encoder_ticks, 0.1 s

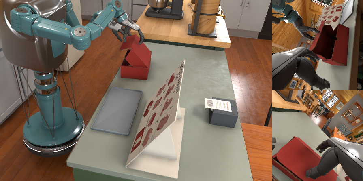R joints 86 7 -63 84 38 -97 61, 595 0 184, 0 0 -100, 100 0 0, 75, tips 15 2 125, 21 91 125, 4 92 125. L joints 19 12 -12 134 13 -72 -20, 521 161 126, 59 9 -80, -68 60 -43, 81, tips 15 2 124, 21 -95 126, 4 -94 125. Torso joints 261. Base. Camera 788 -1330 739, -10 82 -56, 99 14 4
3025,2124,1330,2999,2476,947,2740,75,15,2,125,21,91,125,4,92,125,2265,2190,1910,3574,2196,1229,1816,81,15,2,124,21,-95,126,4,-94,125,261,0,0,2048

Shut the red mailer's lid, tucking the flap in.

3024,2124,1329,2998,2475,949,2741,75,14,2,124,21,92,125,4,92,125,2340,2188,1924,3522,2240,1141,1973,81,15,2,124,21,-95,126,4,-95,125,261,0,0,2048
